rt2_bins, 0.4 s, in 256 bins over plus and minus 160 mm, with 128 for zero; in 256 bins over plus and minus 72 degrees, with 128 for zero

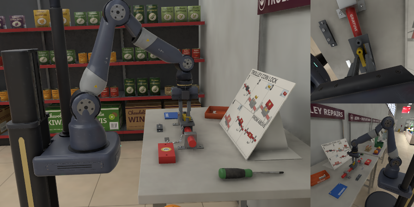R 461 104 93, 0 0 -100, 100 -1 0, 21. Base. Camera 317 -1100 432, 1 97 -23, 100 -2 -4

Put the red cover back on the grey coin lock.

0 128 128 145 128 128 128 207 128 128 128
